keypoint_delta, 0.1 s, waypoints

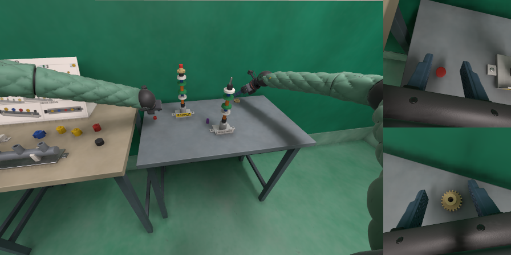R 329 478 946, -46 71 54, 76 1 65, 64. L -222 475 734, -7 71 70, 99 0 11, 45. Camera 545, 0 64 77, 100 0 0

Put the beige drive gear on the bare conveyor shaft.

R500500500 L497502500500500500500500501
